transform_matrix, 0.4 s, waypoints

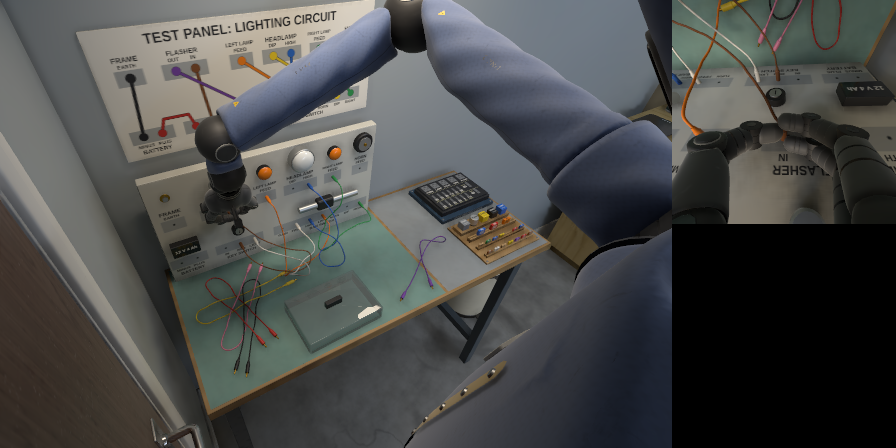R 900 -25 216, 51 -13 -85, 26 97 1, 0, tips 0 -13 160, 15 2 160, -15 11 162. Base. Camera 110 247 912, 57 -47 -68, -62 -79 3
matrix: -0.819 0.261 0.512 0.900 0.228 0.965 -0.127 -0.025 -0.527 0.012 -0.850 0.216; gripper: 0.000; thumb: 0.000 -0.013 0.160; index: 0.015 0.002 0.160; middle: -0.015 0.011 0.162
base: 0.000 0.000 0.000

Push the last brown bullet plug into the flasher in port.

matrix: -0.805 0.302 0.510 0.913 0.260 0.953 -0.154 -0.025 -0.533 0.008 -0.846 0.218; thumb: 0.000 0.014 0.139; index: 0.015 -0.018 0.145; middle: -0.015 -0.012 0.148
